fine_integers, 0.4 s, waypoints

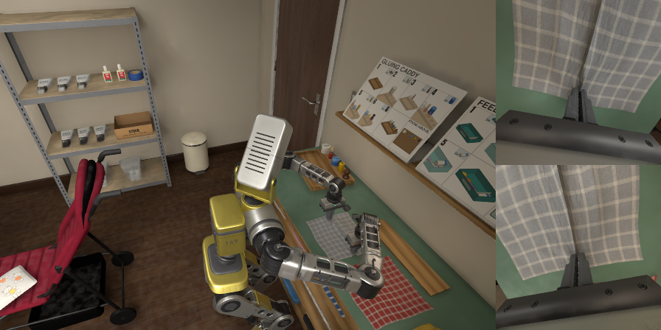R 477 -95 14, 0 10 -100, 100 8 0, 4. L 462 115 14, 0 0 -100, -100 -7 0, 3. Base. Camera -182 -761 1093, 20 77 -60, 97 -24 0
47690,-9474,1429,-20855,-22538,-1038,358,46186,11479,1356,-22990,21408,-101,341,0,0,0

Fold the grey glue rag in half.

46845,-9581,1544,-20947,-22452,-1039,0,45368,11472,1467,-22997,21419,-85,0,-8,-3,0
